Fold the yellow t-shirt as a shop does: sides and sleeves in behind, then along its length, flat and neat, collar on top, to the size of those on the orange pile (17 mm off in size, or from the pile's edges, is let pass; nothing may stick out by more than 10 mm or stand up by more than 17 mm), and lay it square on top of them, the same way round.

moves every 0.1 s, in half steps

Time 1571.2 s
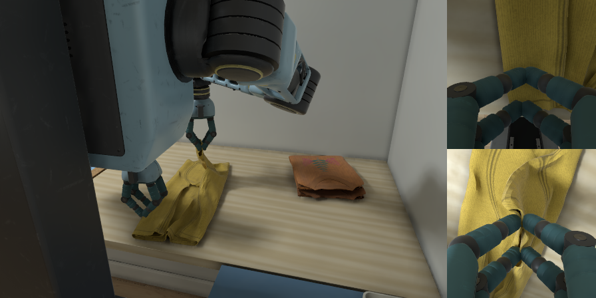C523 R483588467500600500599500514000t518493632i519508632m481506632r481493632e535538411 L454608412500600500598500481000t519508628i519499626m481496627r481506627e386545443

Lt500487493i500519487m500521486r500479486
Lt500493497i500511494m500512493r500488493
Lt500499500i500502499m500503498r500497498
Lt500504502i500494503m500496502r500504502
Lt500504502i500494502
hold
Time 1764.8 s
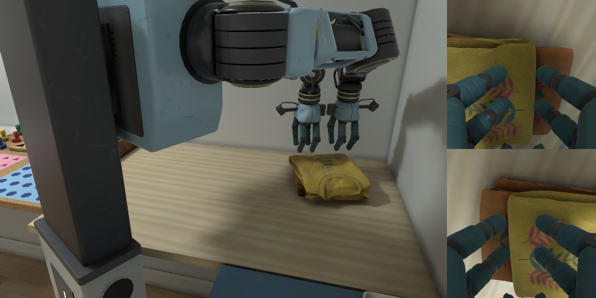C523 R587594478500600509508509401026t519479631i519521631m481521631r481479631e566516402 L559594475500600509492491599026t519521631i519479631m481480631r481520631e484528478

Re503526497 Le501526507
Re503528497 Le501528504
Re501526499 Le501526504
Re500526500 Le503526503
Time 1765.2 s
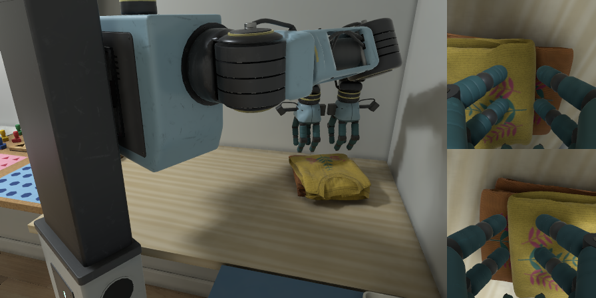C523 R587594478500600509508509401026t519479631i519521631m481521631r481479631e567520401 L559593475500600509492491599026t519521631i519479631m481480631r481520631e483532480

Re499528499 Le503526503
Re497530500 Le503528500
Re497528500 L497500500e501524499
R496500499e497524503 Le503520497
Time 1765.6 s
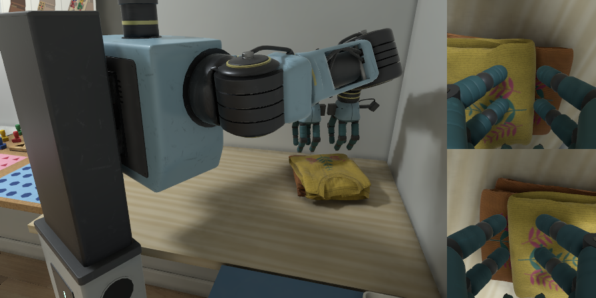C523 R587594478500600509508509401026t519479631i519521631m481521631r481479631e567524400 L559594475500600509492491599026t519521631i519479631m481480631r481520631e483537481

Re496518504 L496500499e503514497
Le501510499
hold
hold
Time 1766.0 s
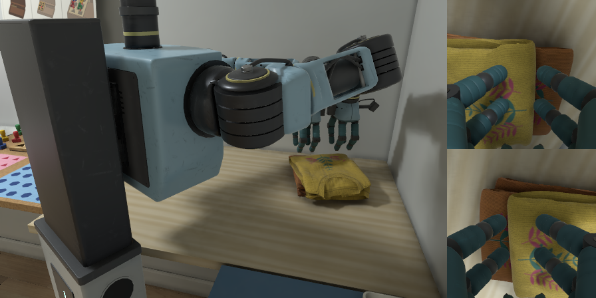C523 R587594478500600509508509401026t519479631i519521631m481521631r481479631e567526400 L559594475500600509492491599026t519521631i519479631m481480631r481520631e483539481

hold
Rt500502500i500498500m500498500r500502500 L497500500497500500500i500501500m500502500r500499500
R497500500497498500500t500505498i500493498m500492497r500507498 L497500503t500496499i500508498m500508498r500492498
R497500503t500503499i500497499m500496499r500503499 L499500504496500501500t500498500i500501500m500501500r500499500
R499500504494500500500t500499500i500501500m500501500r500499500 L497502506494498500500t500495499i500507498m500508498r500493498
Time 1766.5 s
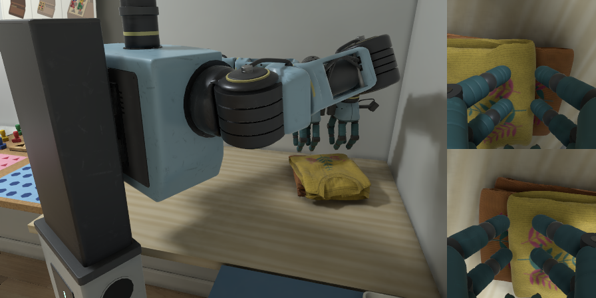C523 R587594478499600508508508401019t519482630i519517630m481517630r481483630e566526401 L559594475500600508492492599021t519520630i519483630m481483630r481517630e483539481

R499502504494500500500t500498501i500503501r500497501 L497502506t500500501i500497501m500497501r500503501
R499504504493500499500m500503501 L499502507493498499500t500501501
R497504506493500499500 L499504507493500499500i500496501
R497506506493500499500 L499504507493500499500
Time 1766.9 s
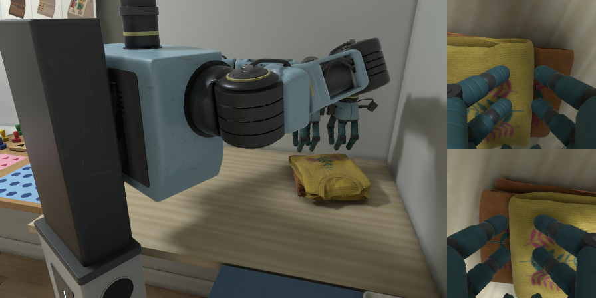C523 R587594479499600504508505400023t519480631i519519631m481519631r481481631e564528405 L559594476499600504491496600021t519519631i519482631m481482631r481518631e483539481

R499508504493498499500 L497508508492500500500
R499510504492498497500 L497508508490500498500
R497512506492498497500 L496512507490500498500
R497512506490500498500 L496512507490498498500
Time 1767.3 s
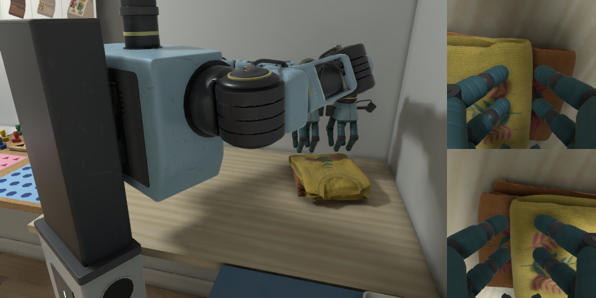C523 R587596480500600500509500400023t519480631i519519631m481519631r481481631e559531410 L560596478500600499491501600023t519519631i519480631m481481631r481519631e483541482

R496516504 L496516507492498500500
R494518503496500499500 L497518506
R493520499 L497522503496500499500
R494522494499500499500 L497522500
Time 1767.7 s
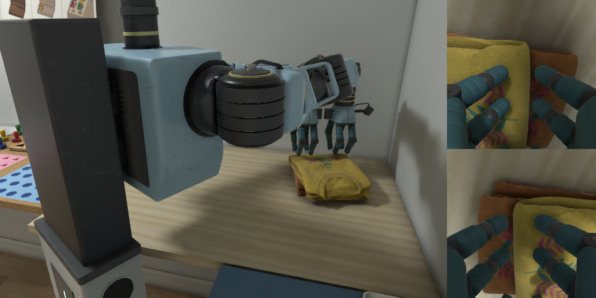C523 R587599482500600496509496401023t519480631i519519631m481519631r481481631e552536416 L559599479500600494491506599023t519519631i519480631m481481631r481519631e483542482

R494518494 L497520500
R494516494 L497518500
R494514494499500499500e473524515 L497516500
R494512494e467524518 L496514499
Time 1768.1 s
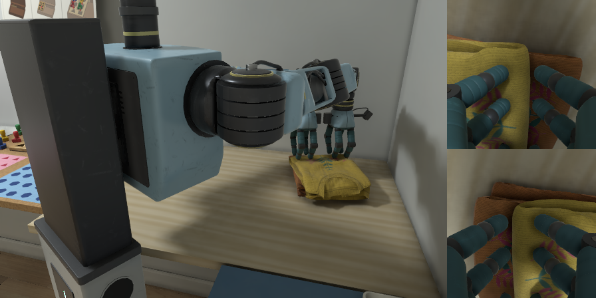C523 R587603482500600495509495401023t519480631i519519631m481519631r481481631e551539417 L560603479500600493491507599023t519519631i519480631m481481631r481519631e482544481

R496510493 L496510499
R496508493500500500500 L496508499
R496506493
hold
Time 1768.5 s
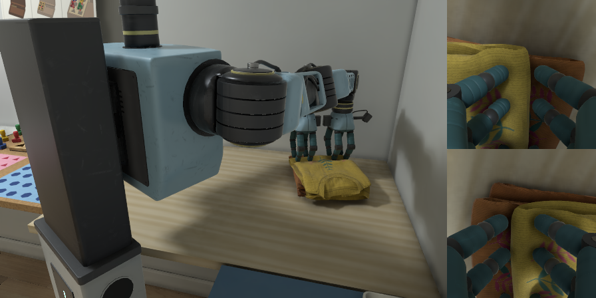C523 R587604481500600495509495401023t519480631i519519631m481519631r481481631e547541419 L559604479501600493491507599023t519519631i519480631m481481631r481519631e482545481

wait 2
L497502497
Rm500502500 L497504497
Rm500502501e509498494 Li500500501m500499500
R496500493t500505500i500496500m500497500r500504500 Lt500495500i500504501m500505500r500495500
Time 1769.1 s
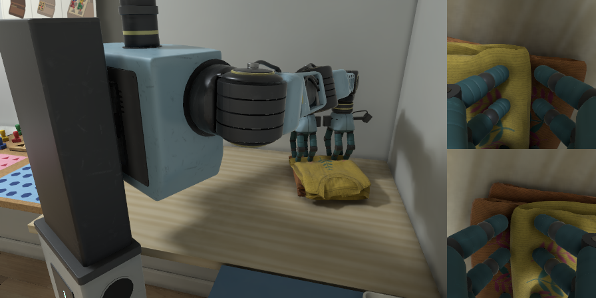C523 R587604481500600495509495401023t519480631i519519631m481519631r481481631e548541418 L559605479501600493491507599022t519519631i519481631m481481631r481519631e482545481

L497502497499500501500
R496502490t500505500i500496500m500496500r500504500 L499502496t500494500i500505500m500505500r500495500
Rt500505500i500496500m500496500r500504500 L497504494t500494500i500506500m500506500r500495500
R496500490t500505500i500496500r500504500 Lt500494500i500506500m500506500r500495500
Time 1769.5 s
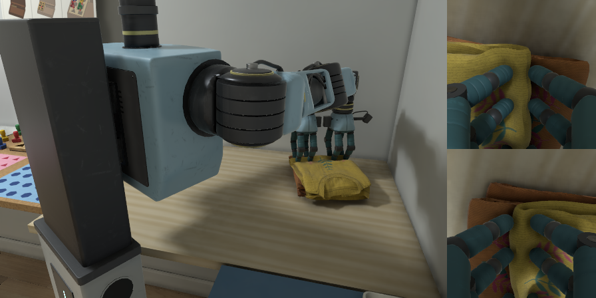C523 R587605481500600494509494401013t519486631i519515631m481515630r481485631e552539416 L560605478500600492491508599012t519513631i519485632m481485631r481514631e483545480

R497500491t500505500i500496500m500496500r500505500 L497502494t500494500i500506500m500506500r500495500
R497502491t500505500i500496500r500505500 Lt500494499i500507499m500506499r500494499
R497502491t500505500i500495500m500496501r500505500 L497504494t500493499i500507499m500507499r500494499
R497502491t500505500i500495500r500506500 L499504496t500493499i500508499m500507499r500494499
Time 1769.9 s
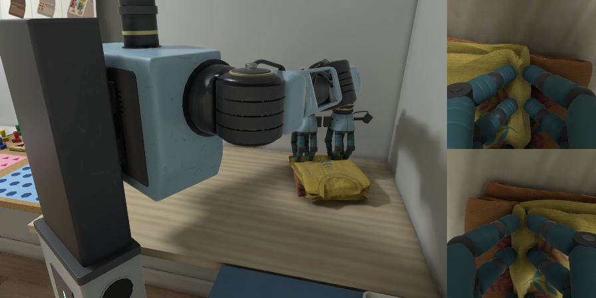C523 R587604480500600495509495401003t519492631i519511631m481512631r481488631e555538414 L560604477500600492491508599003t519508632i519488632m481489632r481510631e483545480

Rt500506500i500495500m500501500r500506500 L499504496t500498500i500502499r500494500
R499502493t500506500i500494500r500506500 L499504496t500499499m500502499
Rt500503499i500493499r500507499 Lt500497499i500504499m500503499r500497499
Ri500497498r500508499 L497504497t500485493i500521490m500520490r500481489
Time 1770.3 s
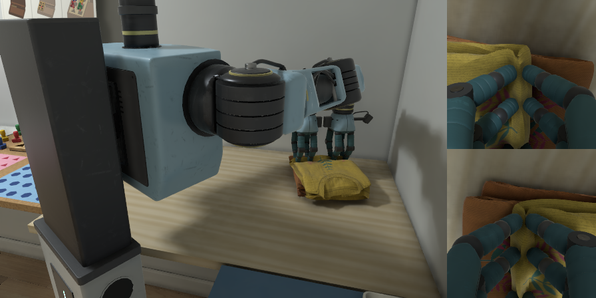C523 R587604479500600495509495401001t519494633i519511633m481513631r481492632e557537412 L560604477500600493491507599003t519508632i519489632m481490632r481509633e483545480

Rt500502498r500508499 Lt500475485i500535477m500535477r500466476
Rt500516493i500479490m500484493r500518490 Lt500469477i500544464m500543464r500458464
R499500496t500526485i500464477m500468481r500532476 Lt500469478m500542465r500459465
Rt500532477i500455464m500459469r500540463
Ri500455463m500460470
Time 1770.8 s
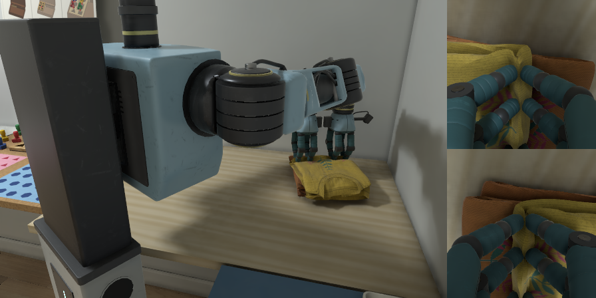C523 R587604479500600495509495401000t519495632i519510632m481511630r481495632e557537412 L560604477500600493491507599000t518506631i519490632m481492631r481508631e483545480

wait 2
R499498496 L497500500
R499496496497502500500 L497498500501502499500
R500494497 L497496500
R497494497 L497496500503502500500
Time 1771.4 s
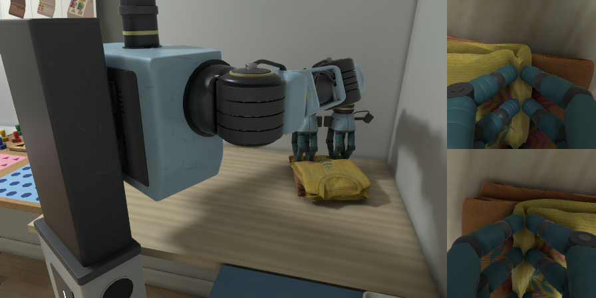C523 R587604479500600494509494401000t519495632i519510632m481511630r481495632e556537413 L560604477500600493492507599000t518506631i519490632m481492631r481508631e483545481

R496492499501500499500 L497494500503500500500
R496490499 L497492500
R499488499504500499500 L499490501503500500500
R497488500504500501500 L497488503504500501500
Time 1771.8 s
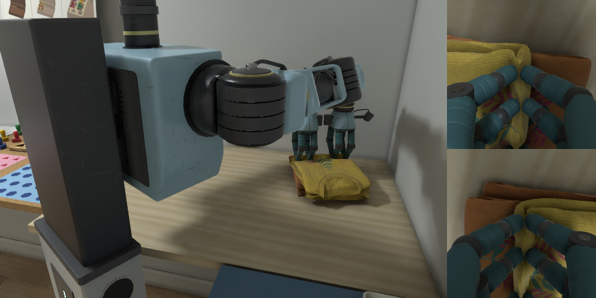C523 R587603479501600494509494401000t518495632i519510632m481511630r481495632e556536412 L560603477500600494492506599000t518506631i519490632m481492631r481508631e483544481

R497486503506500500500 L497488506506500500500
R497486506506500500500 L497488508506500500500
R499486507506502500500 L497488511506502500500
R497490508507502501500 L496490513507502501500
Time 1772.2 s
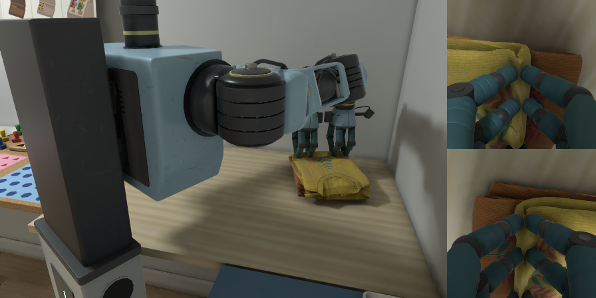C523 R587601481500600498508498400000t518495632i519510632m481511630r481495632e557535412 L560601479500600497492503600000t518506631i519490632m481492631r481508631e483543481

R497492508507502501500 L497492514508502500500
R497494508508502500500 L498494513508502500500
R497494508508502500500 L498494513508502500500
R497496508 L497496511
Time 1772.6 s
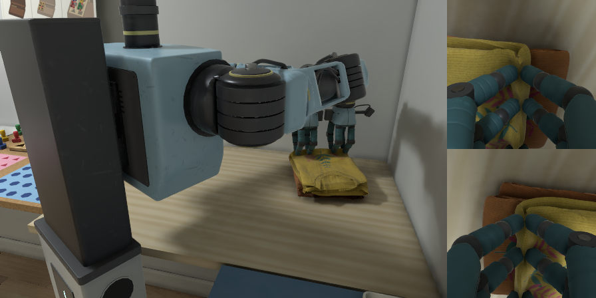C523 R587600483500600502507502400000t518495632i519510632m481511630r481495632e558534411 L560600481500600502493498600000t519506631i519490632m481492631r481508631e483541480

R497496508506502500500 L497496511506502500500
R497498508506502500500 L497498511506502500500
R497496508506502500500 L497498511506502500500
R497498506506502500500 L497498511506502500500
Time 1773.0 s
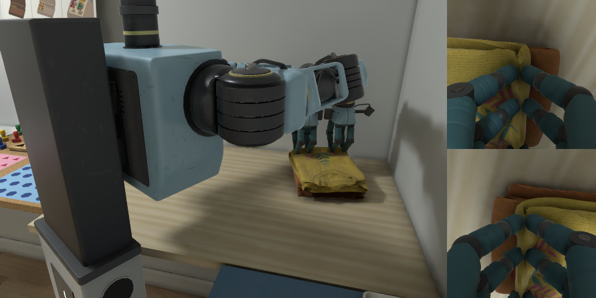C523 R587599485499600505506505400000t518495632i519510632m481511630r481495632e557535412 L560600484499600505494495600000t519506631i519490632m481492631r481508631e484541480

R499498504 L497498508
R497498503504502499500 L497498508506502500500
R497498503 L497498506
R497498503503500500500 L497498506
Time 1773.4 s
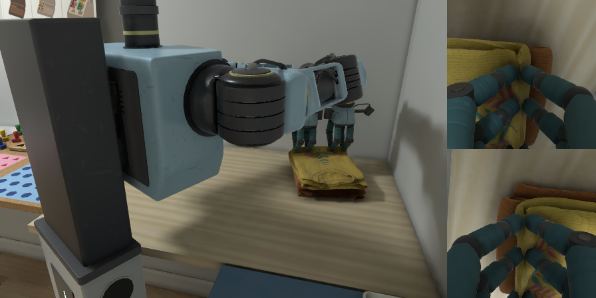C523 R588599486500600507505507400000t518495632i519510632m481511630r481495632e557535412 L560600485499600508495492600000t519506631i519490632m481492631r481508631e484541480

R497498500503500500500
hold
L497498500
hold
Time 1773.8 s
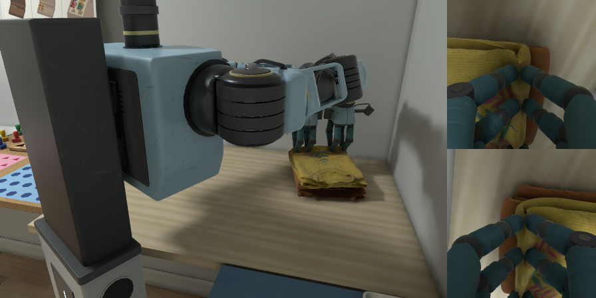C523 R588599487500600509505509401000t518495632i519510632m481511630r481495632e557535412 L560600486499600508495492600000t519506631i519490632m481492631r481508631e484541480

hold
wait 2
R497498494
R496498493
hold
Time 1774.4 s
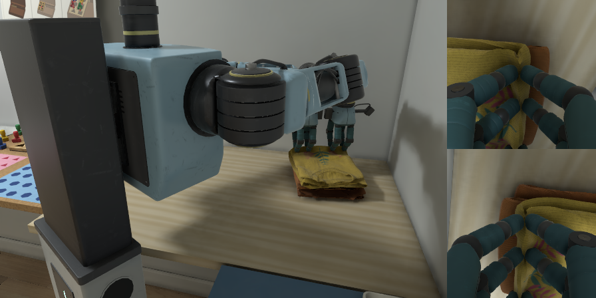C523 R588599487500600509505509401000t518495632i519510632m481511630r481495632e557535412 L560599486499600508495492600000t519506631i519490632m481492631r481508631e484541480

hold
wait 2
R497498497501502501500 L496498501503502500500
R497498500 L497498503
R497498500503504500500 L497498506503502500500
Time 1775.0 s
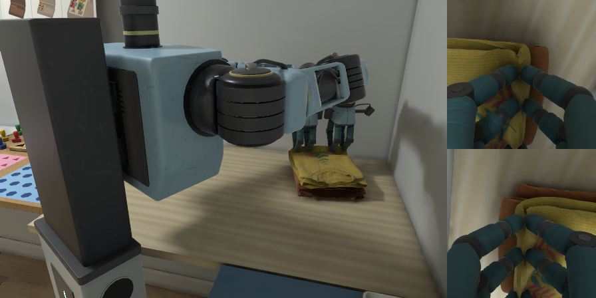C523 R588599487499600509505509401000t518495632i519510632m481511630r481495632e558535411 L560599486499600509496491600000t519506631i519490632m481492631r481508631e484540480

R497498500 L497500506503502500500
R497498500504504499500 L497500506503504500500
R499498501506504500500 L497498506506504500500
R499498501506504500500 L497498508506504500500
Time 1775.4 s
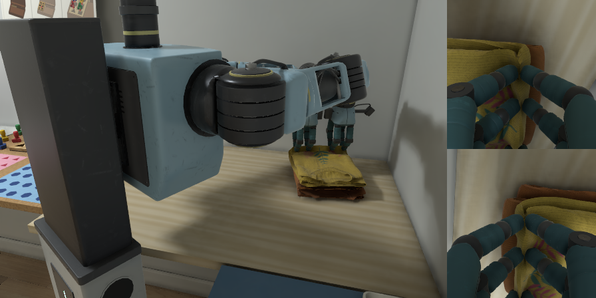C523 R588599487500599511502511401000t518495632i519510632m481511630r481495632e558535411 L561600487499599511498489599000t519506631i519490632m481492631r481508631e484540479

R499500501506504500500 L497500508506504500500
R497502503 L498504510506504500500
R499504504504504499500 L497504508
R497506503503502500500 L499506507503502500500
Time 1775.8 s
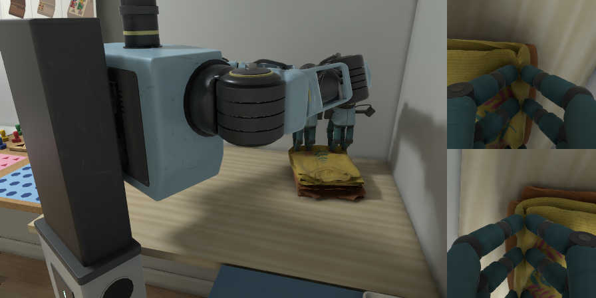C523 R588600488500599514500514401000t518495632i519510632m481511630r481495632e559535410 L561600489499599514500486599000t519506631i519490632m481492631r481508631e484540479

R499506501503502500500 L497506506503502500500
R497506500 L497506503
R497506500 L496506501
R496504499 L496504501501500499500
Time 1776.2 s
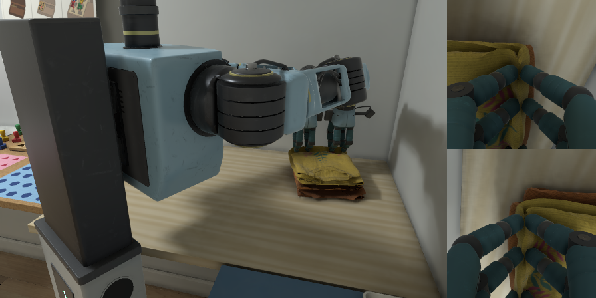C523 R588601489500599515500515401000t518495632i519510632m481511630r481495632e558536411 L561601490499599515501485599000t519506631i519490632m481492631r481508631e485541479

R496504499 L496504501
R496504499501500499500 L496504501
hold
hold
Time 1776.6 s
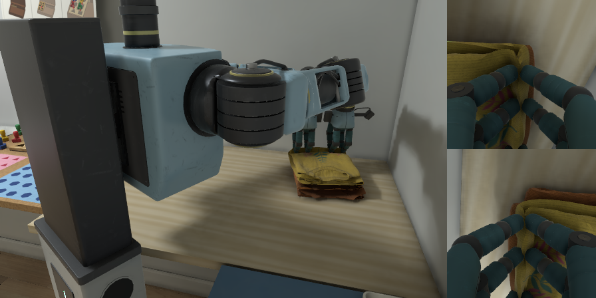C523 R588602490500599515500515401000t518495632i519510632m481511630r481495632e558536411 L561602490500599515501485599000t519506631i519490632m481492631r481508631e484541479

hold
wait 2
L497498500
R497498497503502500500 L497498500503500500500
R497498500 L497500503
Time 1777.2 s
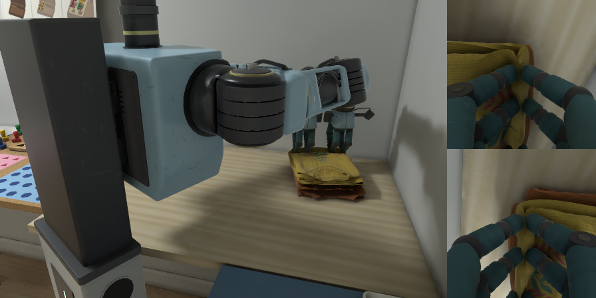C523 R588602490500599516499516401000t518495632i519510632m481511630r481495632e558536411 L561602491500599516501484599000t519506631i519490632m481492631r481508631e484541479

R497500500504500501500 L496500504506500500500
R496500501503500500500 L496500504
R496500501503500500500 L496500504
hold
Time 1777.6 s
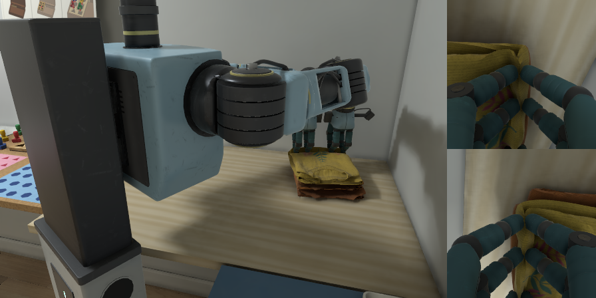C523 R588602490500598518499518402000t518495632i519510632m481511630r481495632e559536410 L561602491500598518501482598000t519506631i519490632m481492631r481508631e484541479

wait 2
Rt500531478i500456465m500462471r500539465 Lt500470479i500543466m500541466r500459466
Rt500520486i500466477m500471481r500529477 Lt500480487i500533478m500531478r500469478
Rt500499496i500491493m500493495r500504493 Lt500501496i500508494m500506494r500494494
Rt500483499i500511499m500511501r500483499 Lt500516499i500489499m500487499r500514499
Rt500481500i500516500m500515502r500481500 Lt500518500i500484500m500483500r500517500
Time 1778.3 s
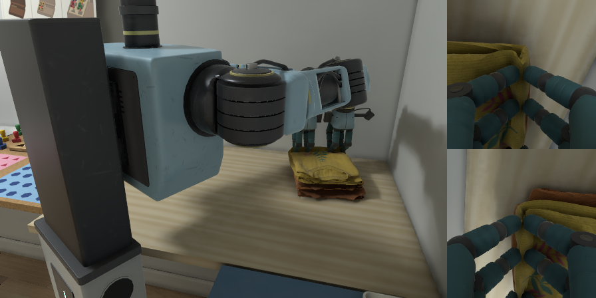C523 R588602490500598518499518402003t518490630i519510630m481511628r481491630e559537410 L561603492500598518501482598005t519511630i519490629m481490629r481510630e485541479

Rt500482501i500518501m500517503r500481501 Lt500517501i500482501m500481501r500519501
Rt500493501i500509501m500508502r500491501 Lt500506501i500491501m500491501r500509501
Rt500499500i500502500m500502500r500498500 Li500497500r500502500
Rt500502500 Lt500498500
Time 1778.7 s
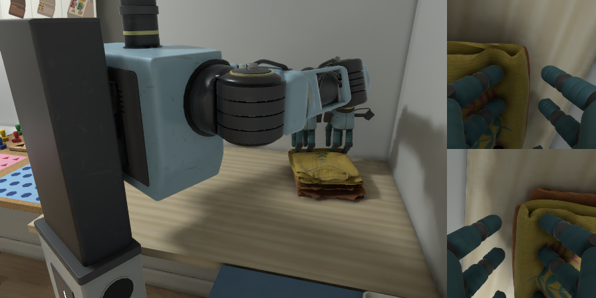C523 R588602491500598518499518402034t518475631i519524631m481524631r481475631e559537410 L561603492500598518501482598034t519525631i519476631m481475631r481525631e484541479

R497500497501500499500r500501500e497498503 Lm500500501
R496500499503500500500e497494503 L497500500503500500500t500499500i500500501
Re497498500
R497498500503500500500 L497500503
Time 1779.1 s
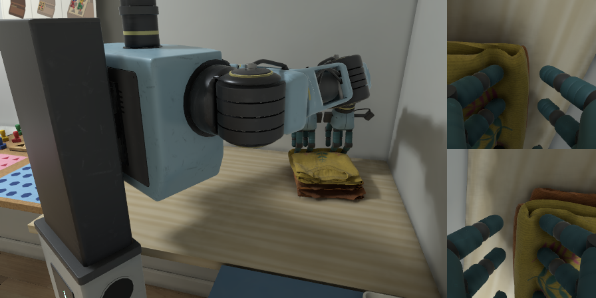C523 R588602491500598519499519402032t518476631i519524631m481524631r481476631e559535410 L561603492500598519501481598032t519524631i519476631m481476631r481525631e485541478

R497498500503500500500 L496498504503500500500
R499498501503500500500 L496498504504500499500
R497498503503500500500 L496498504
R496498501504500499500 L497500503503500500500
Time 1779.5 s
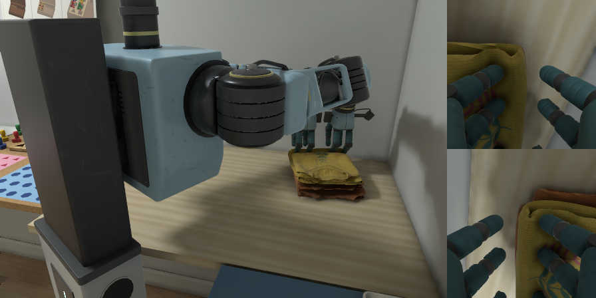C523 R588602492500598521499521402032t518476631i519524631m481524631r481476631e559536410 L561603493500598520501480598032t519524631i519476632m481475632r481525631e484541479

R496498501m500500501 L497500503503500500500i500501499m500501499
L497498503
R499496499503500500500m500500501 L496498501503500500500
L496496501
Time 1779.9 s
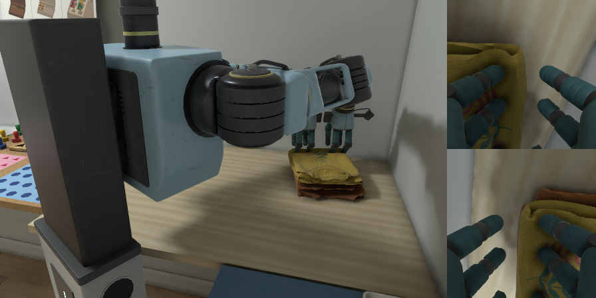C523 R588602492500598522499522403032t518476631i519524631m481524632r481476631e560535409 L561602493500598522501478598032t519524631i519476631m481476631r481525631e485541479

hold
R497496497 L497496500
Rm500500499
hold
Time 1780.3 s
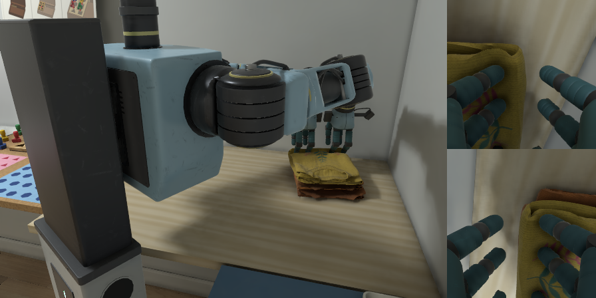C523 R588602492500597523499523403032t518476631i519524631m481524631r481476631e560535409 L561602493500598522501478598032t519524631i519476631m481476631r481525631e485541479

L496498499
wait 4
R496492499 L496492499
R496486499 L496486499500502500500
R496478496 L496480499
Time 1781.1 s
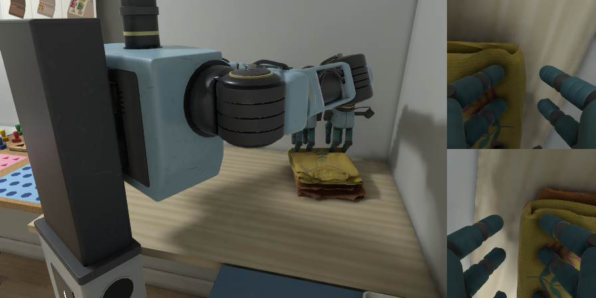C523 R588601492500597523499523403032t518476631i519524631m481524631r481476631e560535409 L561601493500598522501478598032t519524631i519476631m481476631r481525631e484541479

R496476493 L497476497
R497472491 L497472494
R497468491 L497468491
R496466487 L497466489
